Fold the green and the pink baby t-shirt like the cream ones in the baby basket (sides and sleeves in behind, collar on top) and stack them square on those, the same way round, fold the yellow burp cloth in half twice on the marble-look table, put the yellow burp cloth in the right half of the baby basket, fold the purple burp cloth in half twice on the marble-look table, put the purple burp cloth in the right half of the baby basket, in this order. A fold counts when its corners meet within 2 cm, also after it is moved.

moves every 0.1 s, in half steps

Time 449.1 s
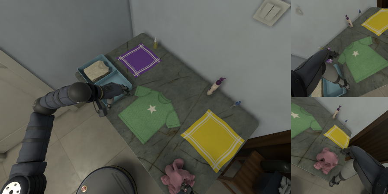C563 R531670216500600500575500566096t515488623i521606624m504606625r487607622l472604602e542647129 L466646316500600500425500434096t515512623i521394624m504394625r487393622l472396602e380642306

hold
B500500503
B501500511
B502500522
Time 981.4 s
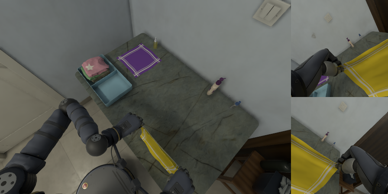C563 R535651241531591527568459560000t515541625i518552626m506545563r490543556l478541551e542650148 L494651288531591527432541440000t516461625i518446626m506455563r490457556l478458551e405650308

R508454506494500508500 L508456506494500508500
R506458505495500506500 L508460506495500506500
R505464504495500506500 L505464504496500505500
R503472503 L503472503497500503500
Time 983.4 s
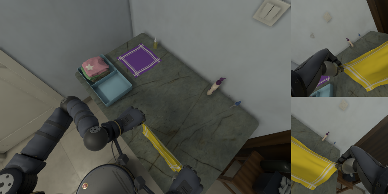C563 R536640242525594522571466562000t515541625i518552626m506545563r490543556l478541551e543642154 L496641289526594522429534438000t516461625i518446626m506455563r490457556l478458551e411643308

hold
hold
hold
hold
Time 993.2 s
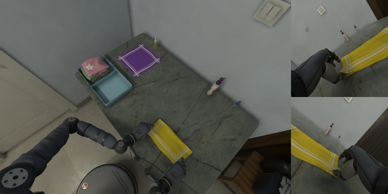C563 R546711248543582538562443554024t515520624i515576625m506542572r490540565l478540557e526681137 L505711296543582538438557446024t515479624i515424625m506456571r490459563l478461557e393682294

R497498497 L497496497t500505500r500500502l500500502
R495498496m500501501l500500501 L495498496
R494498495 L492498494t500503501r500501501
R491496492 L491496492t500502501r500501501l501500501
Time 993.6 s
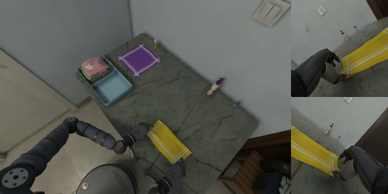C563 R545711248543582538562443554028t515517624i515575626m506543574r490540566l478540559e526681136 L504711295543582538438557446028t515483624i515424625m506456574r490459565l478461559e392682294

R489496491 L491496492
R489496491t501501501l501499501 L489498491t500499500e495496503
R489498491t500502500 L488498490t500498500e495496503
R488498490 L488496490t500497500
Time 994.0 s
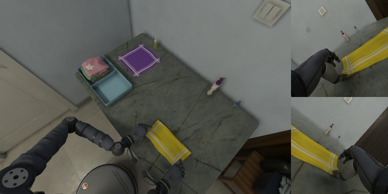C563 R543710246543582538562443554028t515517625i515575626m506543574r490540566l479539560e526681135 L502710293543582538438557446028t515484625i515424625m506456574r490460566l479461560e391682294

R489496488 L488496490
R491490489t500501500 L489490491
R492482494e507490498 L492484494
R496478499 L497478497
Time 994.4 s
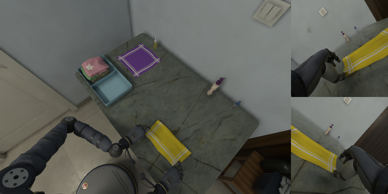C563 R541708244543582538562443554026t515518624i515575626m506543574r490540566l479539560e526680133 L500708291543582538438557446026t515481625i515424625m506456574r490460566l479461560e390681295

R499474502 L500474500
R503474503 L502476501
R506476502 L506478502
R505484504 L506482505
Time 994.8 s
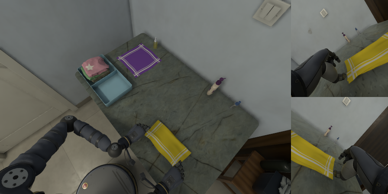C563 R541702244543582538562443554026t515519624i515575626m506543574r490540566l479539560e528678134 L500703291543582538438557446026t515481625i515424625m506456574r490460566l479461560e391680296

R505490504 L505488504
R503494503
L502498501
hold
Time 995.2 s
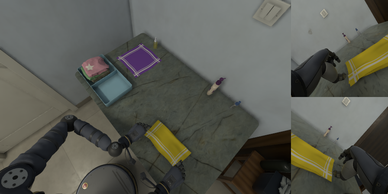C563 R542701245543582538562443554026t515519624i515575626m506543574r490540566l479539560e528678134 L501701292543582538438557446026t515481625i515424625m506456574r490460566l479461560e391679296

hold
R502500501499496502500t500504500i500495500 L501500498499500502500t500496500i500504500
R502500504497492503500 L504500498497498503500t500495499
R503498505495490503500t500504500i500494500 L508498499496498505500t500495499i500504500
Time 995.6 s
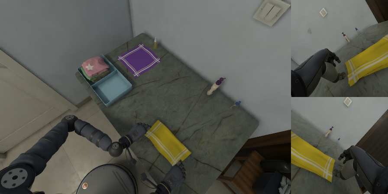C563 R542701245540583538561445557021t515522624i515571626m506543574r490540566l479539560e529677134 L501701291541583537437555445020t515478624i515428625m506456574r490460566l479461560e392680296

R502500507492486504500t500504500i500494500 L510498501495496506500t500496500i500504500
R502500510490482505500t500504500i500494500 L512500502492496506500i500504500e523492504
R505498510489480507500t500504500i500494500 L513500500491496508500t500497500i500504500
R505500510489478507500t500504500i500494500 L513500500491494511500t500496500i500504500
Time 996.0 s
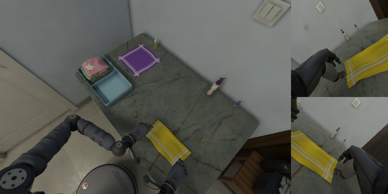C563 R543701247532588536554452569013t515526624i515564626m506543574r490540566l479539560e532672133 L504701292536588533436548440015t515474624i515432625m506456574r490460566l479461560e397678296

R504502511489478507500t500504500i500494500 L513500500491494511500t500496500i500504500
R504502511489480507500t500504500i501494500e519464503 L514500499491496508500t500496500i500504500
R504500511489480507500t500504500i501494500 L513502500491496508500t500496500i500504500
R504500511489478507500t500504500i501494500 L511502499491496508500t500496500i500504500
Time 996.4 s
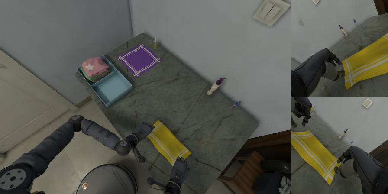C563 R543702250522592533544461581005t515531624i516557626m506543574r490540566l479539560e536665134 L506702291528592528436539434007t516469624i516437625m506456574r490460566l479461560e403678295

R504502511489478507500t500505500i501494500 L513502500492494509500t499496500i500504500
R502500510489480507500t499505500i500494499 L513502500492494509500t499496500i500504500
R502500510488480508500t499505500i500496499 L513502500491496508500t499496500i500505500
R504502511488480508500t500505500 L511502499491496508500t500496500i500505500
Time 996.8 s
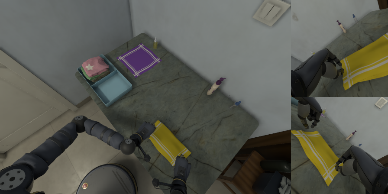C563 R543702252512595527532470590000t515537625i517551625m506543574r490540566l479539560e539658136 L509703291521595522436530430000t515464624i516442626m506456574r490460566l479461560e408677294

R502502513489478507500t500505500 L511502499491494511500t500496500i500505500
R501502511490478505500t500505500 L511504499492494509500t500496500i500505500
R501502511492478504500t500502499i500498499 L511504499492496506500t500496500i501505500
R501504511490478502500t501507498i501493498m500500498r500500498l500501498 L510502501492496506500t500495500
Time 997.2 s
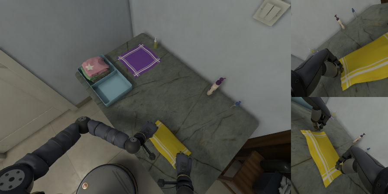C563 R544703254505598522517478596000t515539625i517552625m506543574r490540566l479539560e541652140 L511703291514598517437522425000t515460625i516447626m506456574r490460566l479461560e413677293

R501504511490478499500t501505498i501494498m500500497r500500497l500500498 L511502499492496506500t501496499i501505499m500500499l500500499
R501504511490478499500m500500497r500500497l500500497 L511504499492496506500t501491497i501510497m500500497r500500497l500500497
R501504511490478499500m500500497r500500497l500500498 L511506499492494506500t501495498i501507498
R499506510490478499500t500505499i500499500m500500499r500501499 L510506501493494505500m500500497r500500497l500500497
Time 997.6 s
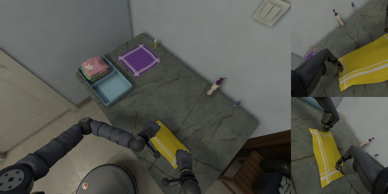C563 R544704256502599514500485599000t515538625i517548625m506543570r490540563l479539556e542648146 L514705290509599511439514422000t515459624i517449626m506456572r490460563l479461557e418676291

R498508512490478499500m500500501r500501500l500500501 L511506499493496505500m500500497r500499497l500500498
R498508512490478499500i500501500r500500502 L510508501493496505500i501505498m500500497l500499498
R500508513490476499500t501506498i501497499r500500501 L511508499492496506500
R501512511490476499500i501497499m500500499l501500500 L511510499492494506500t500495499i500503499
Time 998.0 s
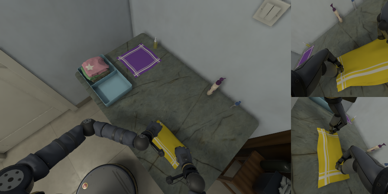C563 R544706259500600507483493598000t514539625i517550625m506543572r490540564l478539558e542648153 L516706290504600505441507419000t515461625i517450625m507456569r490459561l478460555e422676289

R499514510490478499500t501503499i500501500m500500501 L508512499493494505500t500497499i500499500m500500502r500500501l501501501
R498514509492478501500i500501500r500500501l500500501 L508514499493496505500i500498500m500500503r500500503l501501503
R498514509493480499500t500504499l500500501 L507514501493496505500m500500504r500500504
R498522509496488499500t500504499m500500501e495500525 L508518499t500496499r500500503l500500503
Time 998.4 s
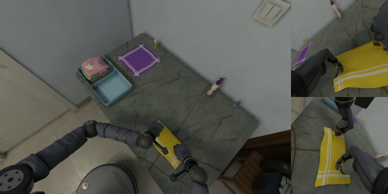C563 R543710261500600501468499595000t515538625i517550625m506543572r490540565l479539558e540650161 L518710290500600500444500417000t515461625i517450625m507456572r490459564l479461558e425676287

R499526507e496504515 L507524498e503502497
R500522503 L501524498m500500501
R500518500 L501518498500500500500
R499510502t501503499r500500501l500500501
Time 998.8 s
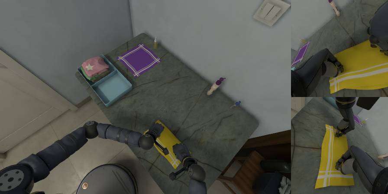C563 R543714261500600501467499594000t514538625i517550625m506543573r490540565l479539558e539652163 L518714289500600500444500417000t515461625i517450625m506456573r490459565l479460559e426676286

L500502500
Rt501509497i501494497m500500499r500500499l500500499 Lt501492498i501504499l500500499
Rt501511497i501492497m500500497r500500497l501500497 Lt501489497i501508497m500500497r500500497l500500497
hold
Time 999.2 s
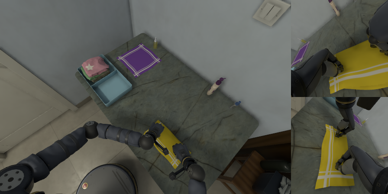C563 R543715262500600501467499594000t514538625i518548624m506543571r490540563l479539557e539652163 L518714290500600500444500417000t515459625i517449626m507456572r490459564l479460557e426677286

Rm500500497r500500497l501501497 Lm500500497r500500497
Rm500500497r500500497 Lm500500497r500500497l501499498
Rt502512497m500500497l500500498 L500500500m500500497l501499498
Rm500500497r500500497l500500498 Li501506498m500500497r500500497l500499498
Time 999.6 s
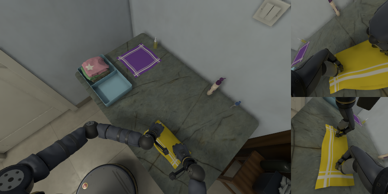C563 R543714261500600501467499594000t514538625i518548624m506543567r490540560l479540554e539652163 L518714290500600500444500417000t514459625i517449626m507456568r490459560l479460555e426677286

Ri501493498m500500497r500501498l500501498 L500502500t501494498i501504499m500500497r499499498
Ri501493497m500501498 Lt501495498m500500499r499499499
Ri501492497r499501499l500501499 Lt501494498i501507497m500500501r500499501
R500502500m500501499r499501499 Lt501491497i501510496m500500501r500499500
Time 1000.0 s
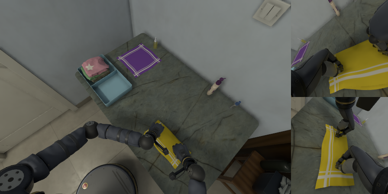C563 R543714261500600501467499594000t514540625i517550625m506544565r490541558l479541552e539652163 L518715290500600500444500417000t514459624i517449626m507456567r490458559l478459554e425677286

Lm500499499r500499499l500500499
R500500500r500501499
Li502510497m500500498
Lr500500499
Lm500500499
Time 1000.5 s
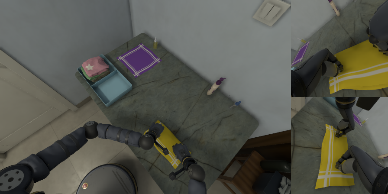C563 R543715261500600501467499594000t514540625i517550625m506545564r490542557l478541552e539652163 L518715290500600500444500417000t514459624i518450625m507456565r490458558l478459553e425677286

Ll501500499
R498500499500502500500 L502502501500502500500
R497500497500504500500 L502502501500504500500
R495500496500508500500 L503502503500508500500
R494500495500512500500 L506504505500512500500
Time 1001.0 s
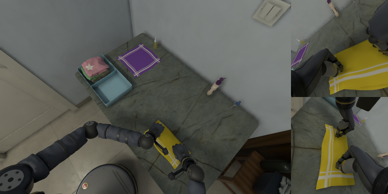C563 R542715261500600501471499596000t514540625i517550625m506545564r490542557l478541552e539651162 L519715290500600500441500419000t514459625i518450625m507455565r490458558l479459552e425677287

R492500494500516500500 L506502508500514500500
R490502494500518500500 L508502506500516500500
R487502494500518500500 L508502506500518500500
R488502493500518500500t502510497 L508502506500520500500
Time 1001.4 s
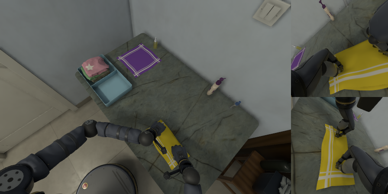C563 R540715260500600501483499599000t514540625i517550625m506545564r490542557l478541552e541650159 L521715291500600500432500427000t514459625i518450625m507455565r490458558l479459552e424675288

R488504493499518502500 L508504506500520500500
R485502493500518500500 L507504504500518500500
R485502493500520500500 L507504504498518499500
R485502493500520500500 L507502504498520499500
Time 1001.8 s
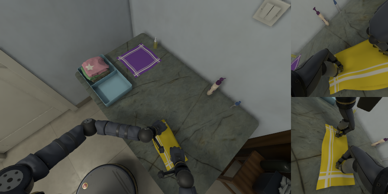C563 R537715258500600501498499600000t514540625i517550625m506545564r490542557l478541552e541648156 L522715292500600500422500438000t514459625i518450625m507455565r490458558l479459552e423674290

R484502494500518500500 L507504504500520500500
R483502496499518502500 L507504504500518500500
R484504494499520502500 L506502502500518500500
R484504494500520500500 L506502502500518500500
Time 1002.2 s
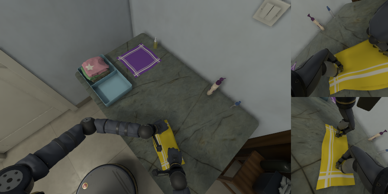C563 R534715257500600500512500599000t513541625i517550625m506545564r490542557l478541552e541649155 L524715293500600500414500450000t514459625i518450625m507455565r490458558l479459552e422673291

R483502496500518500500 L507504501500518500500
R481502495500518500500 L506504500500520500500
R480502496500518500500 L506502500500520500500
R481502497499520502500 L504502498500518500500
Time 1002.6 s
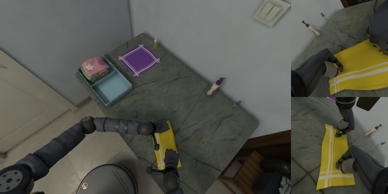C563 R529715255500600501526499597000t513541625i517550625m506545564r490542557l478541552e541651154 L525715293500600500407500463000t514459625i518450625m507455565r490458558l479459552e422672292

R481502497499520502500 L505504497500518500500
R480502496500518500500 L505504497500518500500
R480502496500518500500 L505502497500520500500
R479502498500518500500 L504502495498520499500
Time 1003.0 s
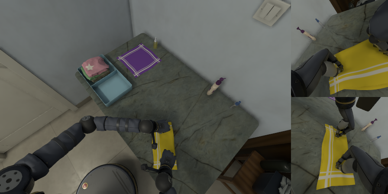C563 R525715255500600501540500592000t513541625i517550625m506545564r490542557l478541552e540654155 L526715292500600501403500477000t514459625i518450625m507455565r490458558l479459552e422671292

R480502499500518500500 L504504495498518499500
R480502499498518499500 L504502495500518500500
R479502498498518499500 L504502493499520502500
R477502499500520500500 L504504493499520502500
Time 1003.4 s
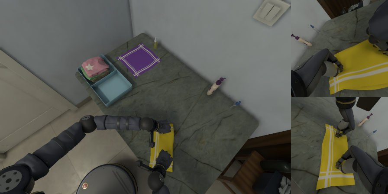C563 R521715254500600500553500585000t513541625i517550625m506545564r490542557l478541552e539657158 L527715291500600500400500491000t514459624i518450625m507455565r490458558l479459552e423670293

R479504498500520500500 L502504494500518500500
R477504499500518500500 L502502491500518500500
R479502500499518502500 L502504491500518500500
R477504499499518502500 L502504491500518500500
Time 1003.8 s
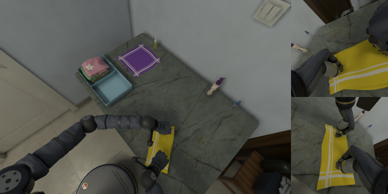C563 R516715254500600500565500576000t513541625i517550625m506545564r490542557l478541552e537660162 L527715290500600500400500505000t514459624i518450625m507455565r490458558l479459552e424669293

R477504499500518500500 L501502490500520500500
R476504501500518500500 L501502490500520500500
R477504502498520499500 L499502492499518502500
R477502502498520499500 L498502490497518500500
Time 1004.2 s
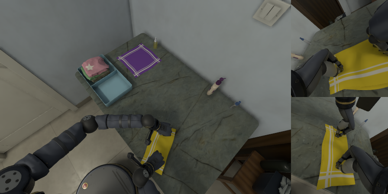C563 R511715254500600501575499566000t513541625i517550625m506545564r490542557l478541552e534663168 L527715287500600500402500520000t514459624i518450625m507455565r490458558l479459552e425669292

R477502502500518500500 L499502489498518499500
R476504501499518502500 L498502487500520500500
R476502501499518502500 L498504487500520500500
R477502502500518500500 L498504487500518500500
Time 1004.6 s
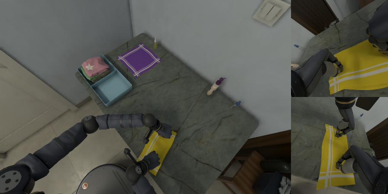C563 R505715254500600500584500555000t513541625i517550625m506545564r490542557l478541552e530666173 L527715285501600500406501534000t514459624i518450625m507455565r490458558l479459552e426669292

R477504502500518500500 L496504486500518500500
R477504502498520499500 L496504486500518500500
R479504503498518499500 L495504488499518502500
R482504503500514500500 L495504490499516502500
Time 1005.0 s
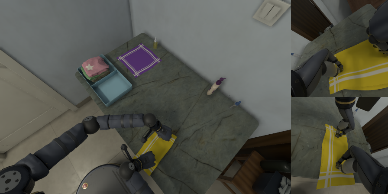C563 R501715255501600500591499542000t513541625i517550625m506545564r490542557l478541552e526669179 L526715282501600500412501547000t513459624i518450625m507455565r490458558l479459552e427669291

R485502503499512502500 L496504492500512500500
R489502501499510502500 L496504492502508501500
R493504502
L500504497499502502500
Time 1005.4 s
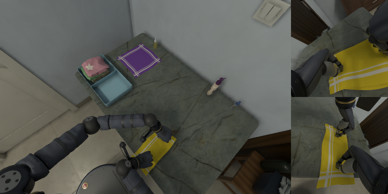C563 R498715255500600500594500535000t513541625i517550625m506545564r490542557l478541552e524671182 L525715281500600500415500553000t513459624i518450625m507455565r490458558l479459552e428669291

hold
hold
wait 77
R501494498 L499494502
R501484498 L497484503
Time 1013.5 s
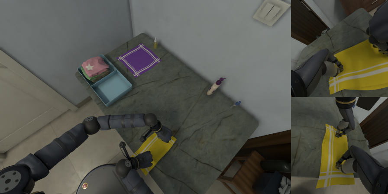C563 R498714255500600500594500535000t514540625i517550625m506545564r490542557l478541552e524671182 L525715280500600500416500554000t514459624i518450625m507455565r490458558l479459552e428668291

R503476497 L497476503500498500500
R505474494501498498500 L495472503498494499500
R508478491505494497500 L489476507497486497500
R507486488508492496500t501506498i500497499m500500501r500500501l500500501 L488484508496480499500t502493499i500504499m500500501l500500501
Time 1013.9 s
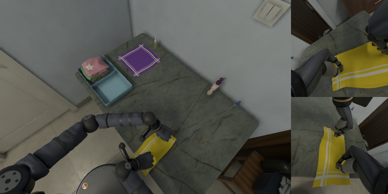C563 R499709254501600502593498537000t514540625i517550625m506545564r490542557l478541552e526669180 L524709281501600499413501549000t514459624i518450625m507455565r490458558l479459552e425667293

R504494493506494500500t501504499i500499500m500499504r500499503l500499503 L492492504497486500500m500501503r500501502l500500502
R503498497m500499505r500499505l501499504 Lm500501504r500501503l500501503
Rt502505498i501497499m500499504 Lt501496499i499501500m500501504r500501504l500501504
Li500501500m500500504r500501504l501501504
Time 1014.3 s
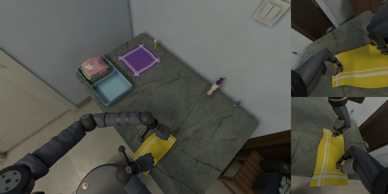C563 R500708253501600505592497540000t514540625i517551625m506544569r490541562l479540556e527668178 L523708282501600497410502543000t514459625i517449626m507457569r490459561l478460555e423668294

Rt502504498i501498499m500500502 Lt501495498i500503499m500500504r500501504
Rt501503499i500501500m500500502r500499501l500499501 Li501504499m500500502r500500502
R501498498501498498500t501502499i500502500m500500502 L494498500498496499500t501497498i500503499
R506494490505494497500t501495500i499510502m500500502r500500502l500500502 L485492503497486497500t501504500i500495501m500500501r500500501l500500501
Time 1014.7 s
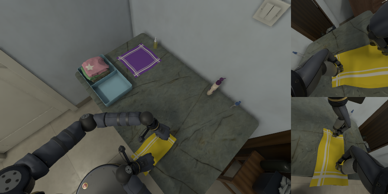C563 R500708253502600505591497540000t514539625i518550625m506543571r490541563l479539557e527668178 L523708282501600497409502542000t514459625i517448626m507457572r490460564l479461558e423668294

R510492482510492498500t501486500i498522503m500500503r500500502l500500502 L475488505496478499500t501514500i499484501m500500502r500500502
R512492479510492498500t500482499i498519500r500500502 L468488504494476498500t501518500i498479501l500500502
R514492478510490498500t500486499i498518499l500500501e522486461 L465490504494476498500i498481500
R515494476510490498500i499509497r500500501e522484458 L462492502496476499500t500507499i499492498
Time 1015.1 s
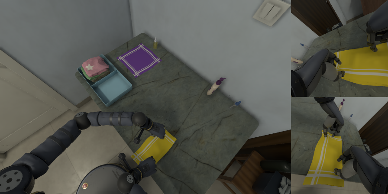C563 R503706249503599512588492546018t514523624i516568627m506543574r490541565l478539559e531667170 L516706283504600494403505526017t515476625i515430627m507457574r490460566l479461560e413670297

R515494476508490496500t500498500i499505499e517492455 L460492501496476499500i500498499
R513494475508490496500e513496453 L460494498494476498500
R512496476510490498500e514494452 L460494498494476498500
R511498478510490498500t500501500 L460494498494476498500
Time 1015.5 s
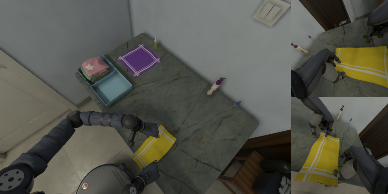C563 R506705244504598519584486552023t514520624i515573626m506543574r490541566l478539559e535665159 L507704282507599491401508507020t515477624i515428626m507457574r490460566l479461560e402672300

R511498478510490498500 L461496496496476499500i500501500
R510498479510490498500 L465498494496476499500
R507498482508492496500 L468498491494478498500
R504500485510494495500 L471500488497478495500
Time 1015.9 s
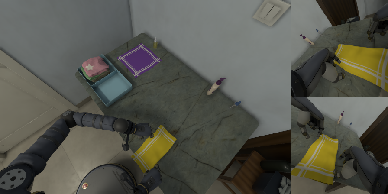C563 R508705239505596527580480557022t515521624i515573626m506543574r490541566l478539559e537664149 L500703281511599488401509488020t515477624i515429626m507457574r490460566l479461560e393674300

R502502486509494492500 L472502487501480490500
R502500486508496491500 L472502487503482487500e460512492
R500500487508496491500 L472500487506482487500
R502502486509496489500 L472500484506482487500
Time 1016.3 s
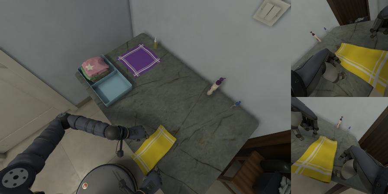C563 R508705237510594533576472558022t515521624i515573626m506543574r490541566l478539559e537665144 L494703278521598493405519474020t515478624i515429626m507457574r490460566l479461560e384677298

R500502484509498489500 L472502484506480484500
R497500485508498491500 L471502481506480484500
R498500487508496491500 L471500481507482485500
R498500487509496489500 L473502482507482485500
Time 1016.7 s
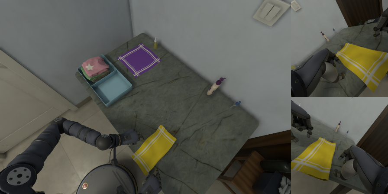C563 R508705234516591539572462558022t515521624i515573626m506543574r490541566l478539559e536666139 L488703275533594501413531462020t515478624i515429626m507457574r490460566l479461560e376683292

R496502486509498489500e499502486 L473502482506482487500
R496502486509498489500 L474502481504482485500
R495500488507498488500 L476502482506482484500
R493502489506496490500 L476502482507482485500
